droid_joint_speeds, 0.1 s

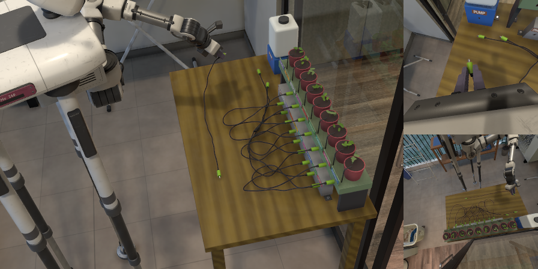R joints -80 107 103 121 -65 -51 -64, 752 175 149, 56 10 -82, 16 -99 0, 11. Torso joints 671. Base. Camera 37 -1233 1335, 27 64 -72, 88 -47 -10

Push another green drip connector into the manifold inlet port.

[0.50, -0.09, 0.08, -0.16, 0.01, 0.11, 0.12, 1.00, 0.003, 0.000, 0.000, 0.00]
